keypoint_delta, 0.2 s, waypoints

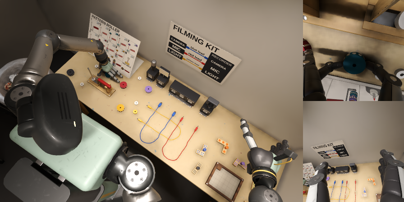R 406 617 145, 39 39 83, 85 20 -49, 126, tips 0 -75 145, 23 74 147, 0 74 147, -23 74 147. L -262 1205 726, 7 100 -3, -89 8 46, 49, tips 0 36 137, 23 -97 134, 0 -31 133, -23 -96 135. Base. Camera 1217, 4 92 39, 100 -4 0

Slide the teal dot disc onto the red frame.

R500500502500500499500500499 L499499501514499491487501506t500494496i500506505m500508495r500507505 B500499500
